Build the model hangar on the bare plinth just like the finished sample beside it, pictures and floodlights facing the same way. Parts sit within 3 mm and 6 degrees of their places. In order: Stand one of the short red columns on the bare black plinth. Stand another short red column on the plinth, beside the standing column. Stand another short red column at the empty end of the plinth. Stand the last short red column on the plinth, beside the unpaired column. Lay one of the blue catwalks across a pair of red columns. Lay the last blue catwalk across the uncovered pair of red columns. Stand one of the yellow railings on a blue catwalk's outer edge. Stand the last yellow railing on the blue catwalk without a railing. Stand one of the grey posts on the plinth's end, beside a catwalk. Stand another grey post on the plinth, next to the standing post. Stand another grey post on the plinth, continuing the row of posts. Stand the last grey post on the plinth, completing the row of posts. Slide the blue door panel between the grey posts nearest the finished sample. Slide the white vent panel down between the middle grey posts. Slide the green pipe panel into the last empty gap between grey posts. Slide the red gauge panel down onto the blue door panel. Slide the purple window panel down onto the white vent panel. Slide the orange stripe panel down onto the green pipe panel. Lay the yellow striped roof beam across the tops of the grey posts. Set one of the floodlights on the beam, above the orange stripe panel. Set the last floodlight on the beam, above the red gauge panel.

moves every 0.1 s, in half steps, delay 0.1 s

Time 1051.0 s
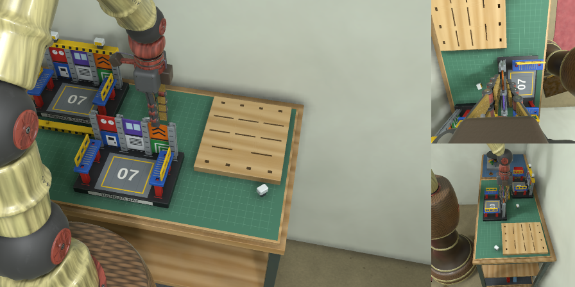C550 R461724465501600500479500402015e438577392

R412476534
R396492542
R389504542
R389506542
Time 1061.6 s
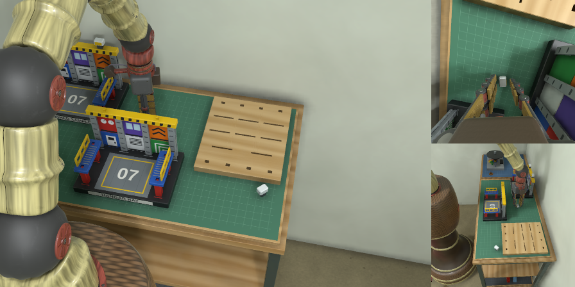C550 R450758496500600500506500400033e437606425

R501506497
hold
R501498497500500500475
hold
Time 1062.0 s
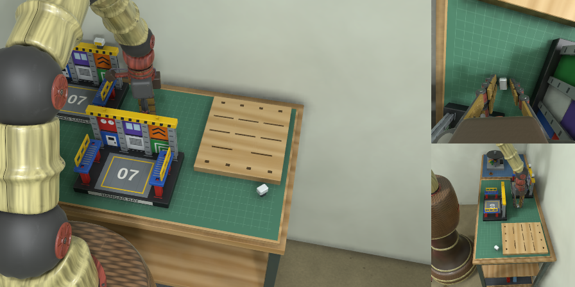C550 R450761496500600500506500400033e438608426

hold
hold
hold
hold
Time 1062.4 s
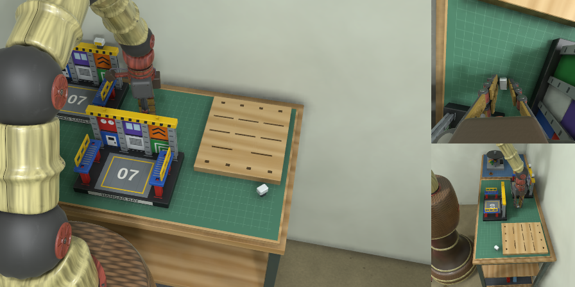C550 R450760496500600500506500400023e437608426

hold
hold
hold
hold
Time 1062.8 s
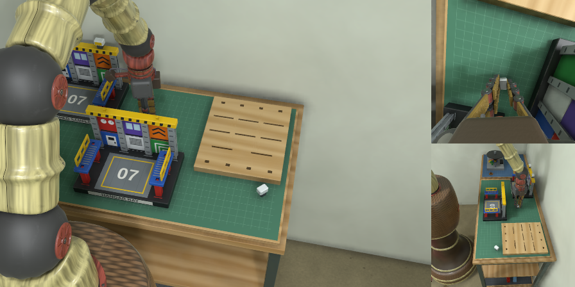C550 R450760496500600500506500400017e438608426

hold
hold
R502476496
R501450494
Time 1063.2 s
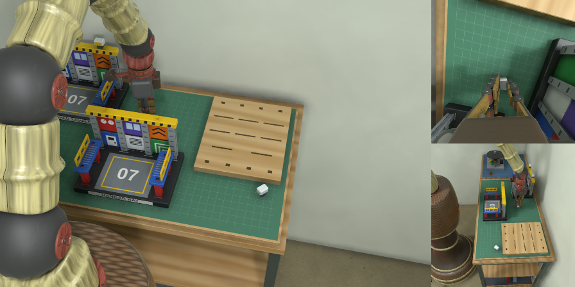C550 R450760496500600500506500400017e438608426

R503416493
R504398485500502500500
R508384480500506500500
R512384468498508501500
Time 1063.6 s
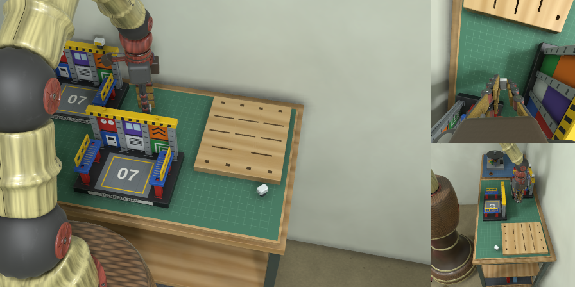C550 R450743494501600501505501400017e437598419

R518390455498510501500
R522400442498514501500
R530414425497518499500
R534430413497522499500
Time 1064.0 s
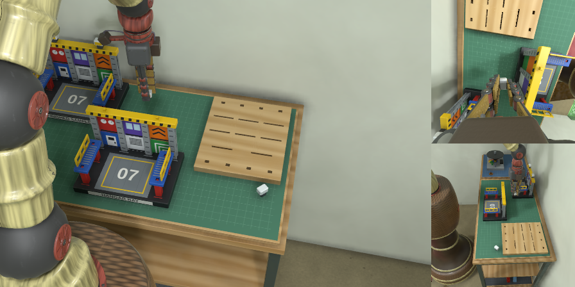C550 R453722485500600501497501400017e436583404

R536450406497524499500
R532470411498522501500
R525492433498516501500
R515508461497510499500
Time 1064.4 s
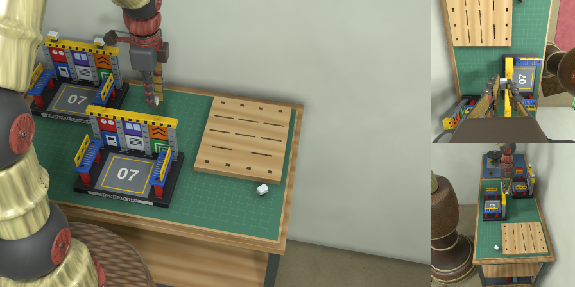C550 R460713467500600501482501402017e437574388

R508516483
R503514493
hold
hold
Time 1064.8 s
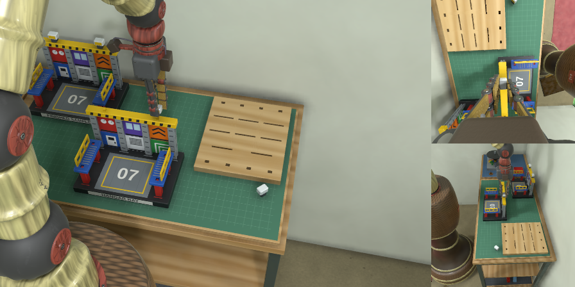C550 R461716465501600500479500402017e437574387

hold
hold
hold
R501508497
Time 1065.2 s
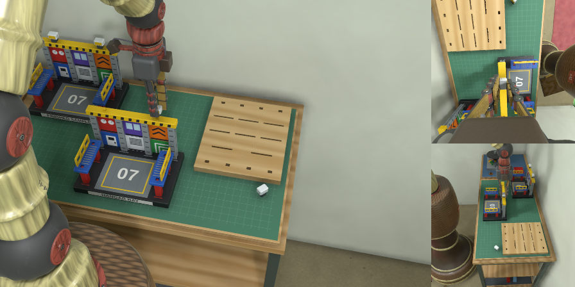C550 R461716464501600500479500402017e437573387

R501516497
R501520497
R501516497
R501510497
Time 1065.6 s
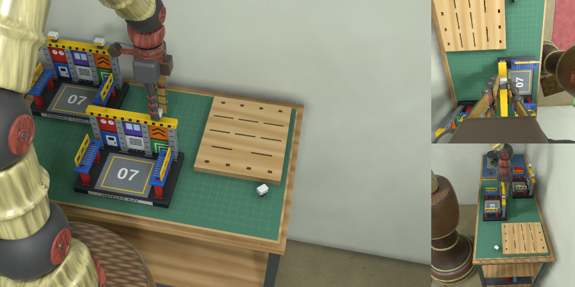C550 R461719464501600500479500402017e438575388

hold
hold
hold
R501502497500500500512
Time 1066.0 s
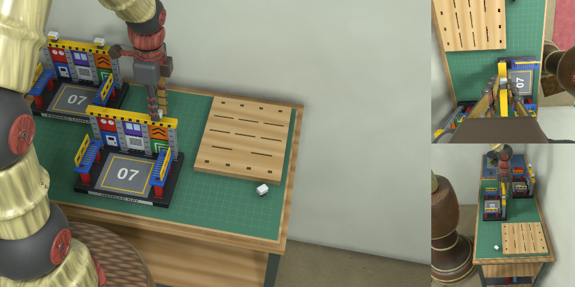C550 R461719464501600500479500402017e438575389

hold
hold
hold
hold
hold
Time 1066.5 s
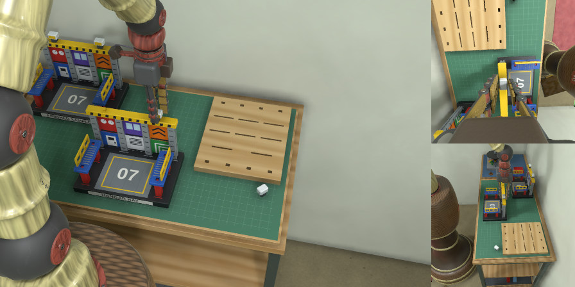C550 R461720464501600500479500402029e438575389

hold
hold
R501482497
R501462497
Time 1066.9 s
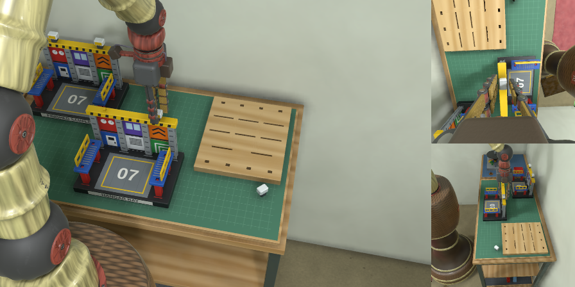C550 R461720464501600500479500402029e438575389

R507440496
R518438488500494500500
R548466478500484500500
R575508465500474500503
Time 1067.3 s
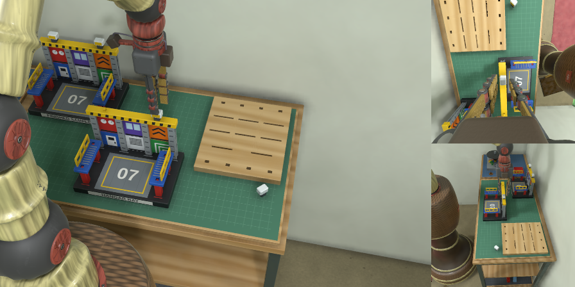C550 R462710464501600500480500402029e437571383

R591544459498470501500
R592558461500470500500
R586562460500470500500
R586562460501468497500
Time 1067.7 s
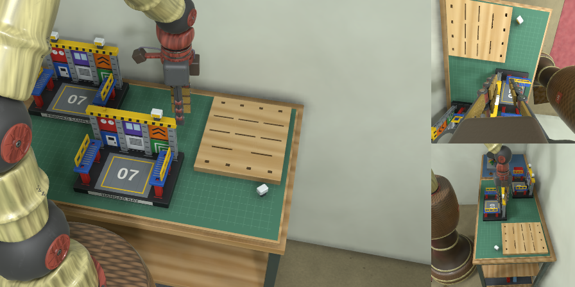C550 R478716457500600500499500400030e444573384

R585560458501468497500
R585562458499470498500
R585562458499470498500
R586562463501470497500
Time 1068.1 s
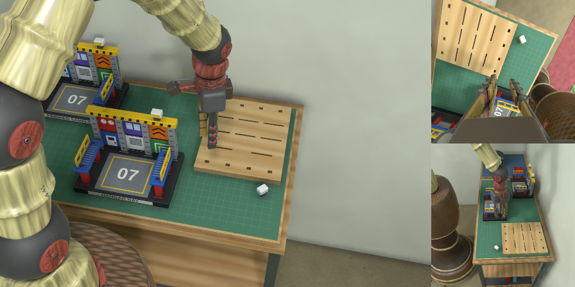C550 R496728449500600500521500402032e455580388

R584562461501470497500
R584562461501470497500
R582562460499470498500
R577558464501472497500
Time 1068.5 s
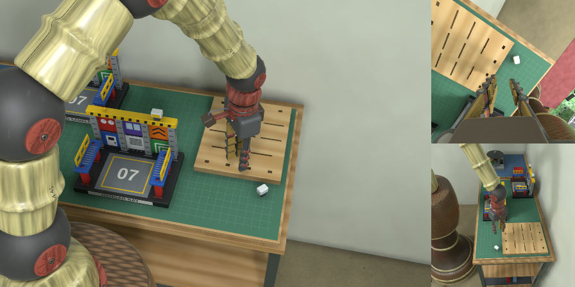C550 R513740442500600500541500409032e468588390

R556550472501478497500
R536540481501486497500
R515526490
R504516495
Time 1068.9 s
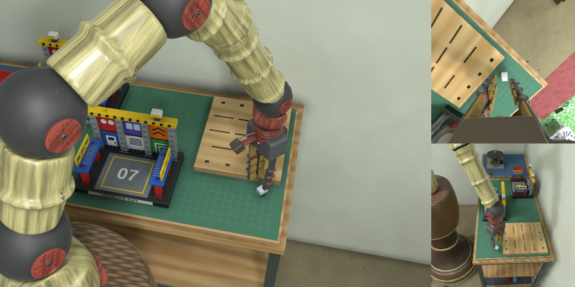C550 R526751436500600500554500416032e479596391

R499506498
hold
hold
R498500497
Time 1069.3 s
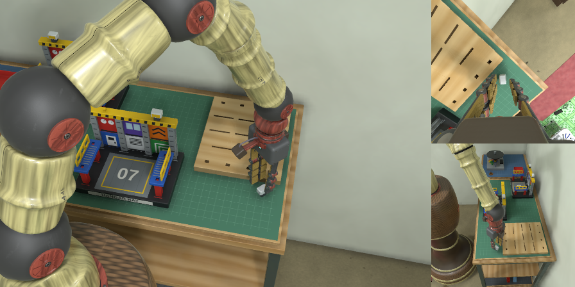C550 R527753436501600500555500416032e480597392

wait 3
R496498498
hold
R496498498
hold
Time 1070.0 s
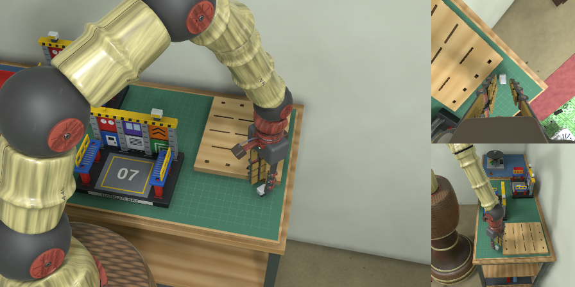C550 R526753436501600500555500416032e480597392

hold
R501514497501498502500
R502528496501496502500
R502538496
R501532497
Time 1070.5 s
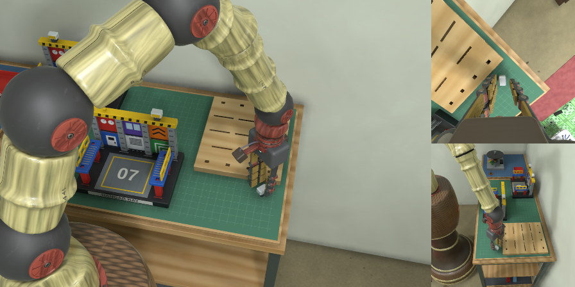C550 R527757436500600500556500417032e481600393

R498518497
hold
R499498498
R499498498500500500476
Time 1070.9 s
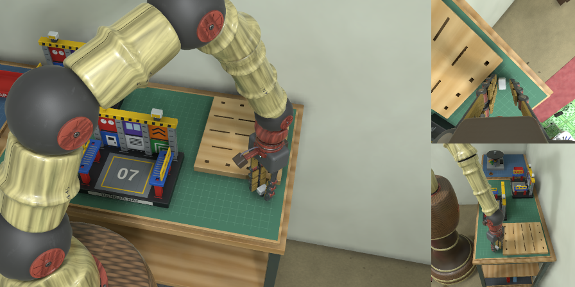C550 R527761436500600500556500417032e483602394

R499500498
hold
hold
hold
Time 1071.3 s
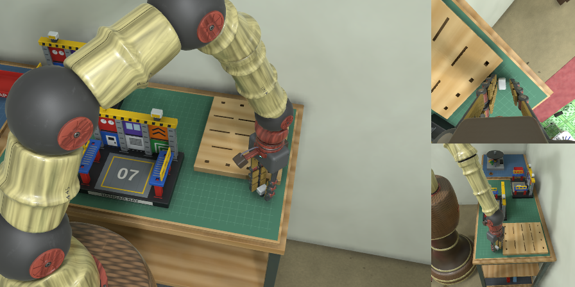C550 R527761436500600500556500417031e483603394

hold
hold
hold
hold
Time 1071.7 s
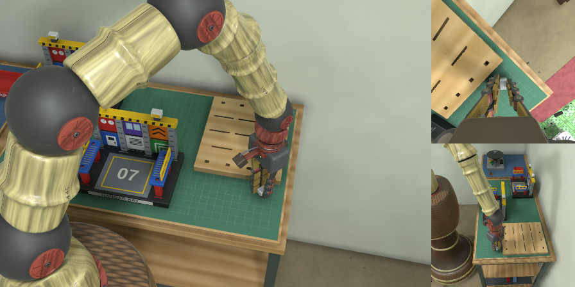C550 R527761436500600500556500417017e483603394

hold
hold
hold
R498476497
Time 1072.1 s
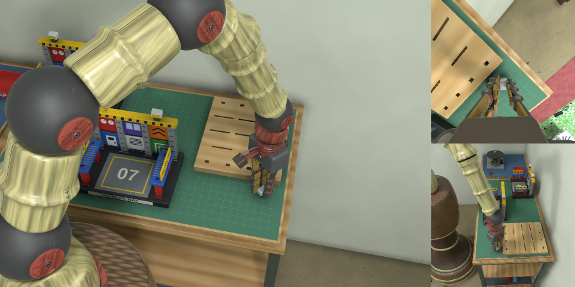C550 R527761436500600500556500417017e483603394

R496452498
R494418502502496499500
R487400502500492500500
R479388504500486500500
